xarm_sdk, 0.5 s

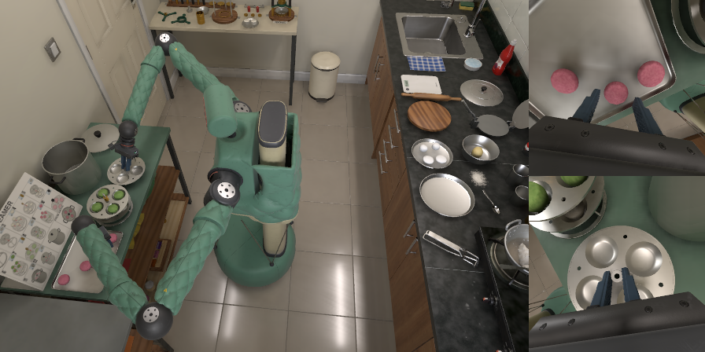R 634 -11 835, 20 46 -87, 92 -40 0, 19. L 591 437 827, 0 0 -100, -70 -71 0, 58. Base. Camera -199 1069 2274, 7 -60 -80, -100 -9 -2
right.set_servo_cartesian([634.1, -11.0, 834.8, 179.7, -30.1, 66.6])
right.set_gripper_position(145)
left.set_servo_cartesian([590.8, 437.4, 827.2, 179.9, -0.1, -44.8])
left.set_gripper_position(449)
base.move(0.0, 0.0, 0.0)

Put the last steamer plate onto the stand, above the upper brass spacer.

right.set_servo_cartesian([633.3, 3.7, 949.0, 179.6, -30.0, 66.8])
right.set_gripper_position(3)
left.set_servo_cartesian([589.9, 437.3, 827.9, 180.0, -0.2, -44.8])
